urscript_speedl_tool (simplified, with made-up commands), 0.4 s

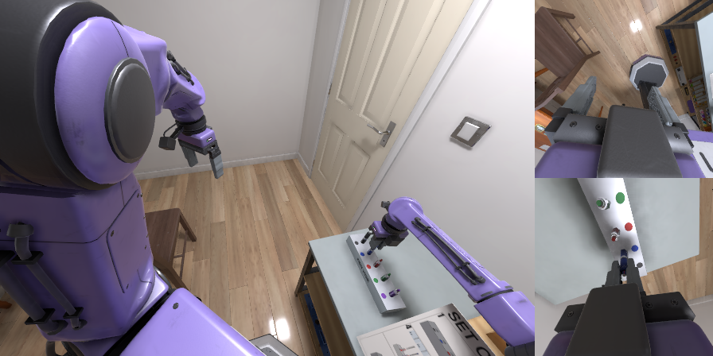R 406 635 320, 0 100 0, -100 0 3, 14. L -184 336 412, 0 100 0, 86 0 -51, 94. Base. Camera 758, 0 68 74, 100 0 0

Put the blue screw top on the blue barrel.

right: speedl(in_tool([-0.001, 0.000, 0.000, 0.00, 0.00, 1.20]), a=5)
right: rq_move(254)
left: speedl(in_tool([0.000, 0.000, 0.000, 0.00, 0.00, 0.00]), a=5)
left: rq_move(0)
set_base([0.000, 0.000, 0.000])
